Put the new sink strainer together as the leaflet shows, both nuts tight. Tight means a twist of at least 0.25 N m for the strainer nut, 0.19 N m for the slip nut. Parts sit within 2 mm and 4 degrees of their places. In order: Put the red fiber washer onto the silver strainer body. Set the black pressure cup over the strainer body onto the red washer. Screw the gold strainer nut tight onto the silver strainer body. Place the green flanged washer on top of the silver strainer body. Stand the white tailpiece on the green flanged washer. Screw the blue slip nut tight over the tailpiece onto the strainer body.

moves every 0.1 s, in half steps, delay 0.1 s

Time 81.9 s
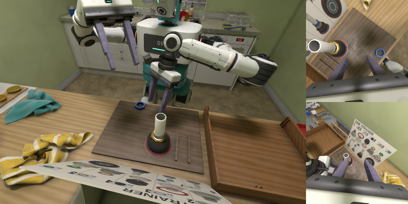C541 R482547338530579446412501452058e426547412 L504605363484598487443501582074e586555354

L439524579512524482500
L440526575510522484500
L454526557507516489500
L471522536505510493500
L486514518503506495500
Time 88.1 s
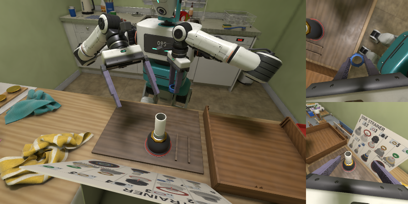C541 R492578335539567438415500447128e417575416 L528604393500600500466500594051e591553355

R525576494489494492500
R525576494489496492500
R525576492489496492500
R527576492489494492500
R527576492489494492500
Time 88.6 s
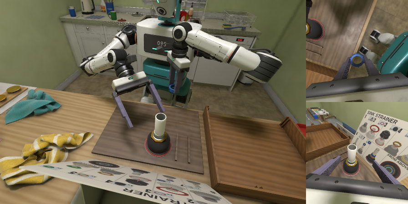C541 R499599333547557433418500443128e417594423 L528604393500600500466500594051e591553355

R525576492489496493500
R525572490489496493500
R525568490491496493500
R519554491493498495500
R515540494495498497500
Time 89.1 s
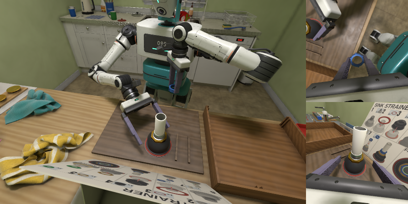C541 R506620331554546430421500439128e421609431 L528604393500600500466500594051e591553355

R511530494
R509522495498500498500
R509518493498500498500
R509516493
R505510495
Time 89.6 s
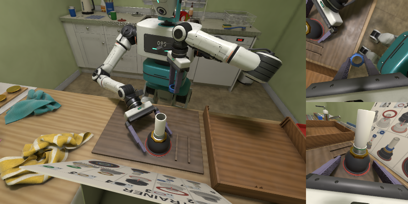C541 R510628329556543429422500438128e424614433 L528604393500600500466500594051e591553355

R502506500500500500500
R500506500500500500475
hold
hold
hold
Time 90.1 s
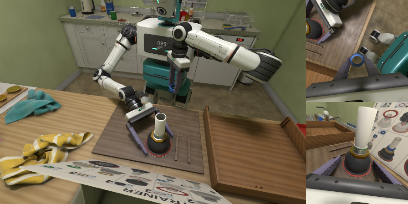C541 R511628328557541429422500438128e425614432 L528605393500600500466500594051e591553355

hold
hold
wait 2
L493484481500490500500
L486466462500478500500e507472507
L481460448500470500500e510458511
